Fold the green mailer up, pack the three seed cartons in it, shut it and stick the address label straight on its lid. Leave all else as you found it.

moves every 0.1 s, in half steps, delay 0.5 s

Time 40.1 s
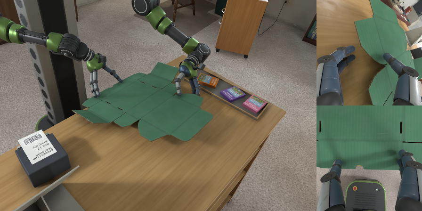C543 R457686473551574457441494420126t500425646i512574647m488576646e334626494 L542675453494550414418448475066t500542646i512459647m488459646e492616543

R499474501497498494500m500497502
R501476499493496487500
R507482490485494478500m500500501
R513488479480492470500m500501500
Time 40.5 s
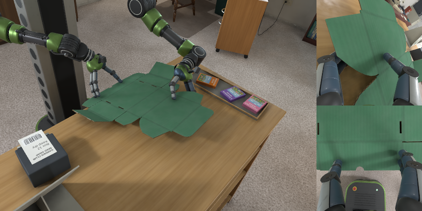C543 R457686472551574456441493420126t500425646i512574647m488575646e335626494 L535675446495550414418448475066t500542646i512459647m488459647e488618541

R521494467474492464500m500501499
R527496455471490461500
R531498449470492460500
R534498443470492460500
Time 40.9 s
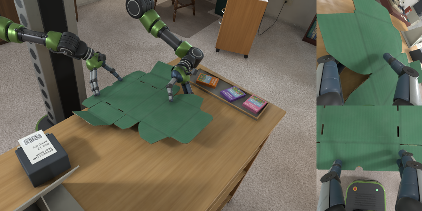C543 R457683472553573456441494419126t500425646i512574647m488573647e333625494 L533675444495550414419448475066t500542646i512459647m488459646e486618541

R531500446470492460500
R528500448470492460500
R521498461473492462500
R513500473477494467500
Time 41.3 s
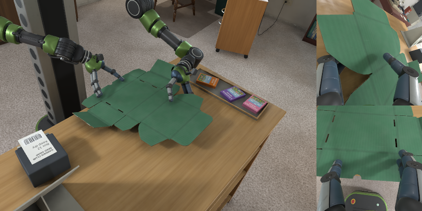C543 R461681468566558452444495417126t500425646i512574647m488573647e332625496 L533675444495550414419448475066t500542646i512459647m488459646e486618541

R508506485482496475500
R502514493
R500526497
R499532499 L497496503
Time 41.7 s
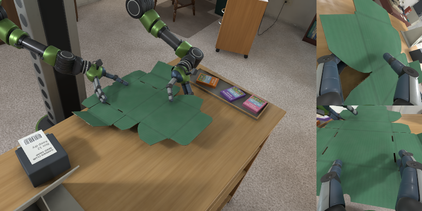C543 R466681460578536448447493415126t500425646i512574647m488574647e338627500 L533675444495550414419448475066t500542646i512459647m488459646e486618541

R497530500 L493486504503502509500i500501500
L489474505505504517500
L484464509508506523500
Rt500500499m500499501 L478458512509508524500
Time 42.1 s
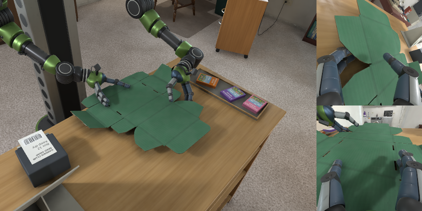C543 R468682457584518448448492415126t500425646i512574647m488574646e344628500 L533675444495550414419448475066t500542646i512459647m488459646e486618541

L474452519509508524500i500504500
Rm500498501 L467448523508506523500i500506500
L461442531502504514500
Rt500499500m500497501 L455438537498504504500i500507499
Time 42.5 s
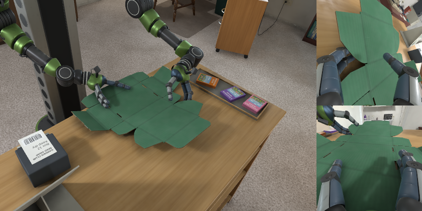C543 R469683457584515448449493415126t500425646i512574647m488575646e345629500 L532673444491551415421444475067t500542646i512457647m488459646e486618541

L446442545490504493500i500507499m500504500
L442450552484504483500i500508499
Rm500496502 L436462558477506475500m500504500
L433472563473508471500m500504500
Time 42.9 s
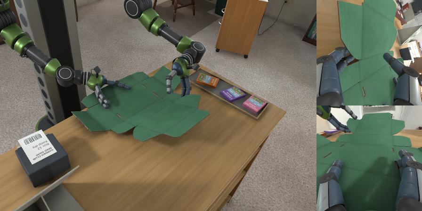C543 R469683457584515448449493415126t500425645i512574647m488576646e345629500 L528666447482553417427436474069t500542646i512456647m488456647e482621544

Rt500499500 L429484567471510469500i500508499
L427496569470510468500
L430506563468508467500
Rm500496502 L439512558467508465500m500501500
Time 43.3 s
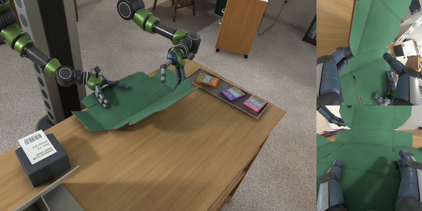C543 R469683457584515448448493415126t500425645i512574647m488575646e345629500 L522659453482551416426437477067t500542646i512457646m488458647e474626550

L446520548467506462500i500508500m500499500
Rm500495502 L454526541466504461500i500509500m500498500
Rm500495501 L461532534466502458500
L465536530464502457500m500498500
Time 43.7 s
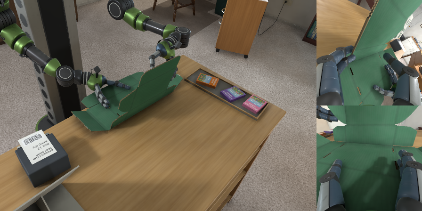C543 R469683457584515448448493415126t500425646i512574647m488575646e345629500 L511655464486540409415449491066t500542646i512458646m488461647e459631561

L468540527464500457500i500511499m500498500
L470542526466500458500i500512499m500497500
L472542523464500459500i500513499
Rm500495502 L474542522466500461500
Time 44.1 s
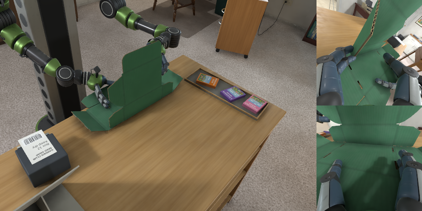C543 R469683457584515448448493415126t500425646i512574647m488575647e345629500 L503657471490528405407463499066t500542646i512457647m488461647e452632566

L475544521466500461500i500514499
L478544518467500462500i500515499m500496500
L484534512477500472500i500515498m500495500
Rm500495502 L491518505488502484500i500516498
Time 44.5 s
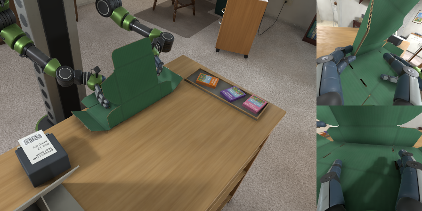C543 R469683457584515448449493415126t500425646i512574647m488575646e345629500 L498663476494509401401487505067t500542646i512456647m488460647e446633569

L502492496506502503500i500517498m500494500
L510474490519502518500
Rm500495503 L509472489521500519500i500518498m500493500
hold
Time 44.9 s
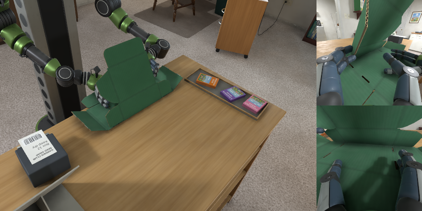C543 R468683457584515448449493414126t500425645i512574647m488574646e345629500 L495668479495494400400505505067t500542646i512456647m488461646e447633569

L502492496i500519497m500492500
L500498497501500501500
Li500519497m500491500
Rm500494501 Li500519497
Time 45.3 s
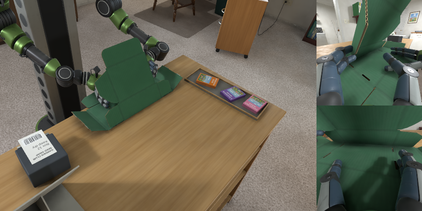C543 R468683457584515449449493414126t500425645i512574647m488574646e345629500 L495669479494493400400508505066t500542646i512456647m488461646e447633568

Li500519497m500490501
Rt500501500 L503496497503500503500m500489501
L510484490512500513500i500520497
L517470484523500525500m500488500
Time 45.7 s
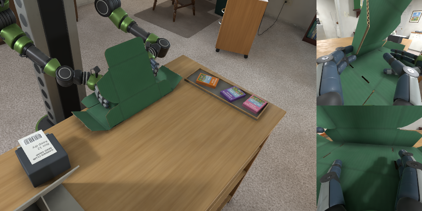C543 R468683457584515448449493414126t500424645i512574647m488574647e345629500 L495667478494498400400502506065t500542646i512457647m488462646e446633569

L522460477532500533500m500488500
L526458472534500539500
L529458470536500541500i500519497m500488500
Rt500501501 L532460470536500541500m500489500
